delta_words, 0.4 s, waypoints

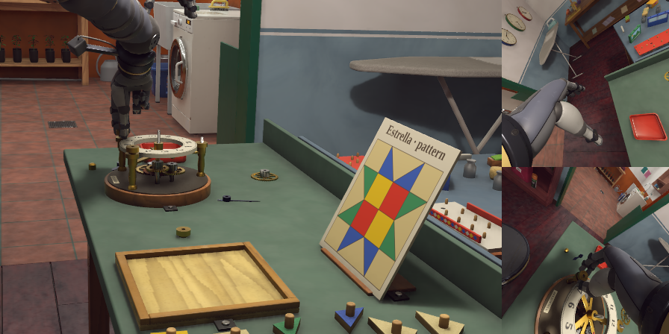R -229 323 1329, 1 100 0, -28 0 96, 16, tips 15 32 125, 24 63 125, 6 62 125, -10 42 56, -22 42 51. L -175 120 1621, 0 100 0, -83 0 -56, 96, tips 15 12 123, 21 -106 124, 4 -106 125, -13 -107 122, -28 -104 102. Base. Camera 1230, 1 28 96, 100 -5 0

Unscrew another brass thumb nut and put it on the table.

R left 1 ccw 46 close 15t499510497i499496498m500495498r499500499l500500500 L right 0 B500500500
